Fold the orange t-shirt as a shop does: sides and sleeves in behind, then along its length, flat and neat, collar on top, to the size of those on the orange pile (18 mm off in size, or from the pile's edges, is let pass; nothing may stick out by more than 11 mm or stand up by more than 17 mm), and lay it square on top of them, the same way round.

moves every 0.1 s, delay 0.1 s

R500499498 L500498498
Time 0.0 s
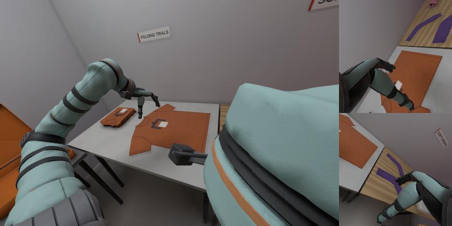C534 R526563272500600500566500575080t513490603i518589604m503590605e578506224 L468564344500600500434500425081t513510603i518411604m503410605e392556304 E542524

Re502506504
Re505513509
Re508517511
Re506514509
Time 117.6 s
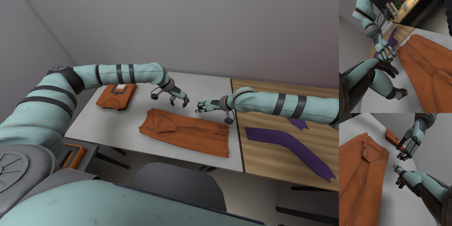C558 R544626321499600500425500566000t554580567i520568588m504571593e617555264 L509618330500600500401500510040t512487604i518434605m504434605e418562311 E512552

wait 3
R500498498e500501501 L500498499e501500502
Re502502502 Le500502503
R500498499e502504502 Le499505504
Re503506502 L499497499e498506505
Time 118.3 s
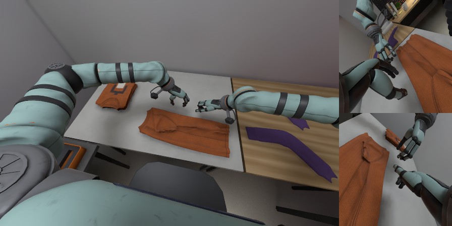C558 R544625320499600500425500566000t554580567i520568588m504571593e617554264 L509616329500600500401500510040t512487604i518434605m504434605e417560311 E512552

Re504507503 Le498507505
R499497499e504508503 Le498508506
Re504508503 L500497499e498508507
Re504509503 Le499510507
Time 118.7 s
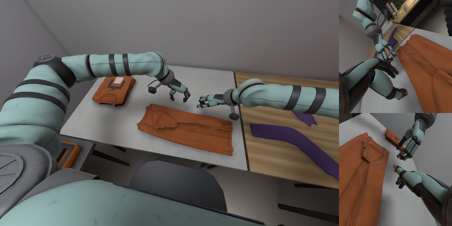C560 R544616316499600500425500566000t554580567i520568588m504571593e618549261 L508608325500600500401500510040t512487604i518434605m504434605e415555309 E512552

R500498499e504509503 Le499510507
Re504509503 Le499510507
Re504510504 Le499511507
R499498499e503509503 Le500510506
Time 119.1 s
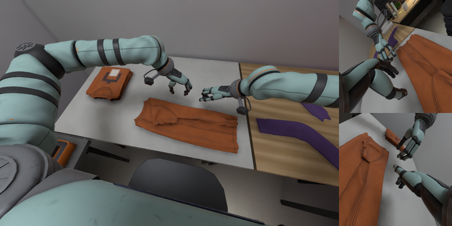C562 R543606311499600500425500566000t554580567i520568588m504571593e619542256 L507597320500600500401500510040t512487604i518434605m504434605e413548307 E512552

R499499499e502509503 L499499499e500508505
Re502507503 Le500507505
R499500498 L500500498
R500500499 L500500499
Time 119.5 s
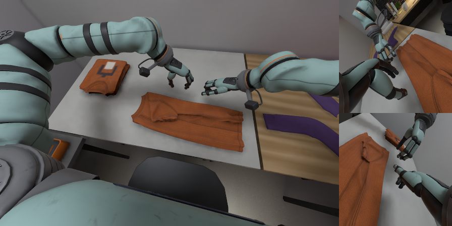C564 R541596306499600500425500566000t554580567i520568588m504571593e620536253 L505588315500600500401500510040t512487604i518434605m504434605e411542304 E512552

hold
hold
hold
hold
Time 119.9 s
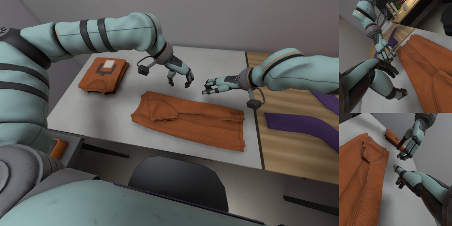C565 R541596306499600500425500566000t554580567i520568588m504571593e620536252 L505587315500600500401500510040t512487604i518434605m504434605e411542304 E512552

hold
Rt507489507i499503506m500501501
Rt508463523i499510514m500505505
Rt491438535i499517515m500510509
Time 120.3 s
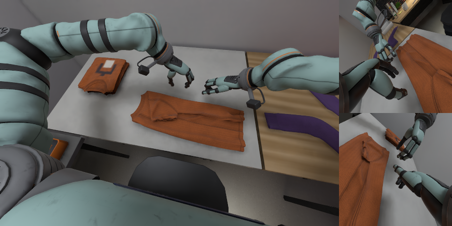C565 R541596306499600500425500566000t556578569i519569590m504571594e620536252 L505588315500600500401500510040t512487604i518434605m504434605e411542304 E512552

Rt457424529i499516509m500515510
Rt453441515i499507502m500511506
Rt465468503i499503500
Rt485485497m500503501
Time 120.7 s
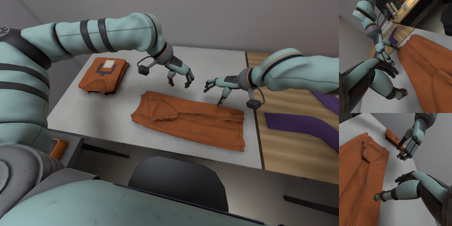C565 R541596306499600500425500566070t529504606i518588605m504586605e620536252 L505588315500600500401500510040t512487604i518434605m504434605e411542304 E512552

Rt494494498
hold
R500498498500499500500t498504501i500494501m500495500 Lt500503500i500497500m500497500
R501498496t499510501i500488501m500489500 L503499499
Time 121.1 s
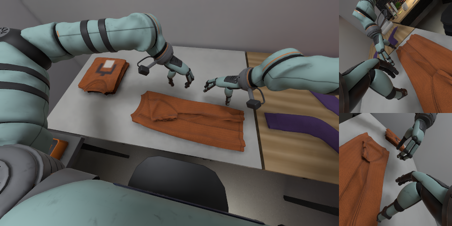C565 R541596306499600500425500566080t514490604i518589604m504589605e620536252 L505588315500600500401500510040t512487604i518434605m504434605e411542304 E512552

R502499493499498500500t499515501i500486501m500489500 L506499498500501500500
R503499490499497500500t500512500i500489500m500488500 L508499497
R504499487499497500500t500510500i500495500m500489500 L510500496500501500500
R505500484498496501500t500504500i500497500m500495500 L512501495
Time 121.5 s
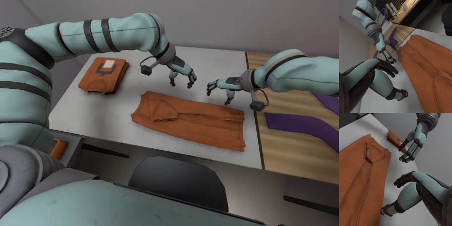C565 R542596303499600499423500564059t513504605i517574606m504577605e621535250 L508588314500600500401500511045t512489604i518432605m504431605e413542305 E512552

R506500483497495501500t500504500i500496500m500496500 L514501495501501500500
R506500483497495501500t500505500m500499500 L516501495501502500500
R506500483497495501500t500499500i500501500 L518502494500502500500
R506501483498495501500t500503500i500498500m500498500 L520503494500502500500
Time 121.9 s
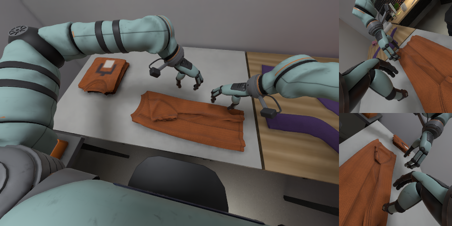C565 R545596297498600496419501558047t513510605i517570606m504570605e624535245 L514589313500600501401499513046t512490604i518432605m504431605e419543307 E512552

R506501483498495500500t501512498i500491499m500494499 L521503494500502499500
R506501483497495500500t500499500i500500499m500499500 L522503493500502499500
R506501483497495501500t500497500i500502500 L521503493500502500500
R506501483497495501500 L521503493501502500500
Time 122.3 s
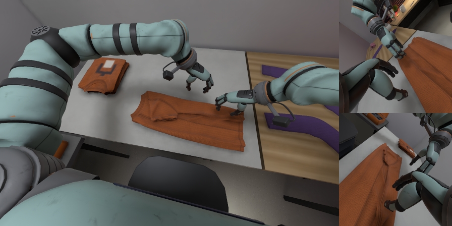C565 R548597289498600492414502552036t513516604i517565605m504566605e626535240 L524591310500600500401500516046t512490604i518432605m504431605e428545310 E512552

R505501483497495500500 L521503493501502499500
R505501484497495500500 L521504492500502499500
R505502484498495501500 L521504492
R506502483499495501500 L521504492500501500500
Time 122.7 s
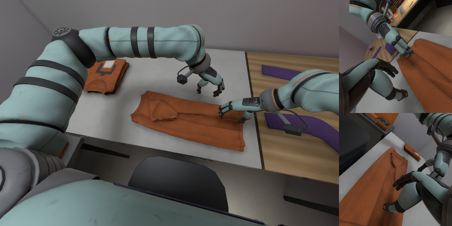C565 R551598282497599488411503545045t513510605i517569605m504569605e628534235 L533593308500600500402500519046t512490604i518432605m504431605e438547311 E512552

R506502482499495501500 L522504492
R506503482499495500500 L522504492501502499500
R506504481500495500500 L521505491
R506504482500495501500 L521505491500501499500
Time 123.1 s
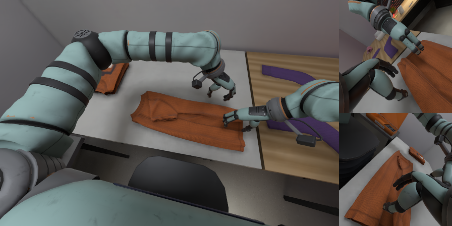C565 R554600275497599486407502538045t513510605i517569605m504569605e630534228 L543596305499600500402499522046t512490604i518432605m504431605e448549311 E512552

R505505483500495501500 L520506491500501500500
R504505486500495500500 L519507492500502500500
R503505489500495500500 L519507493
R502505491499496500500 L518507493501501499500
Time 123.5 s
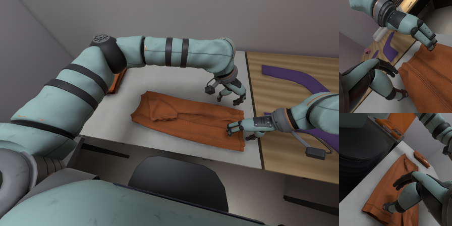C565 R557603268497599487405501531045t513510605i517569605m504569605e631533222 L553599301499600500403499524046t512490604i518432605m504431605e458551309 E512552

R501505493500497500500 L516508493501501499500
R501505495502498500500 L514509493
R500505497502499499500 L512509494
R499505498502500499500 L510510495
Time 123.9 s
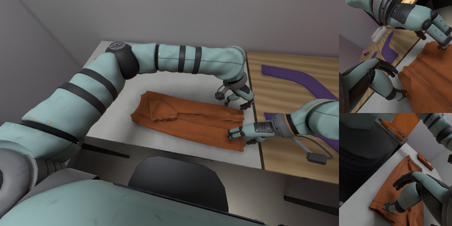C565 R558606265497599488403500526045t513510605i517569605m504569605e631534220 L561603298500600500403500525046t512490604i518432605m504431605e466554306 E512552

R499506498503500499500 L507510496
R499506498503500499500 L505509497
R499504498502500500500 L504508497
R499503498502500500500 L503506497
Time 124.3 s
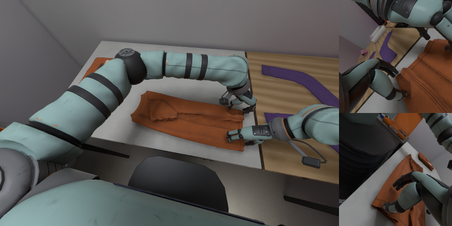C565 R558609264498600491403501526045t513510605i517569605m504569605e631535220 L565608297500600500403500525046t512490604i518432605m504431605e470557304 E512552

R499502499 L502503498500501500500
R499501499
L499499499
hold
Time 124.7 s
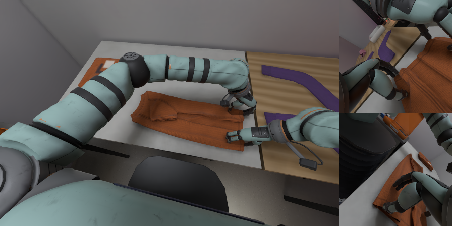C565 R558610264498600493403500526045t513510605i517569605m504569605e631536220 L566611296500600500403500526046t512490604i518432605m504431605e472559303 E512552

hold
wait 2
R498498500
R497498500 L498498500
hold
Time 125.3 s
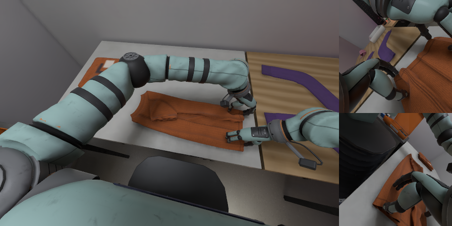C565 R558610264498600493403500526045t513510605i517569605m504569605e631536220 L566611296500600500403500526046t512490604i518432605m504431605e472559303 E512552

hold
R498502499501500500500 L499501499
R498504499 L498504499
R497505499502500499500 L498505500
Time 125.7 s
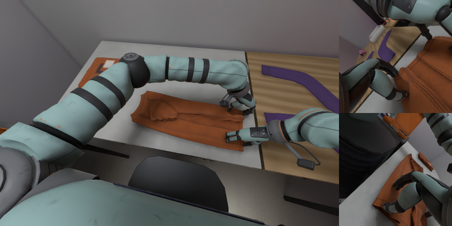C565 R557611264498600494403500526045t513510605i517569605m504569605e631536221 L566611297500600500403500526046t512490604i518432605m504431605e472559303 E512552

R497505500 L498505500
R497505499502500499500 L497505499
R497505499 L497505499
R497504499502500500500 L498504500
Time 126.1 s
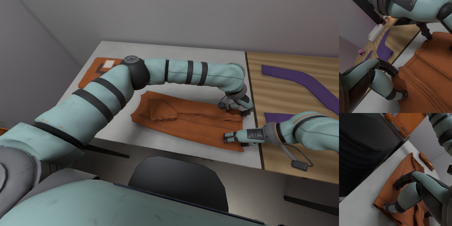C565 R557614264499600496403500526045t513510605i517569605m504569605e631538222 L565614297500600500403500526046t512490604i518432605m504431605e471561303 E512552

R498504499 L498503500
R498503499 L498502499
L498502500
R499501500
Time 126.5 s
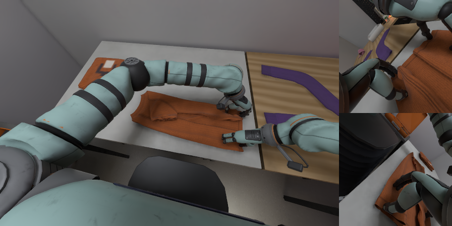C564 R556616265499600498403500526046t513510605i517569605m504568605e631540223 L565616297500600500403500526046t512490604i518431605m504431605e471563303 E512552

Rm499501500 Lt501501500i500500501
Lm499501500
Ri501500500 Li500501501
Rt500503500i500497500m500498500 Lt500497500i500503500m500503500
Rt500505500i500495500m500495500 Lt500495500i500505500m500505500
Ri500495500 Lm500505500
Rt500505500i500495500m500496500 Lt500495500i500505500m500505500
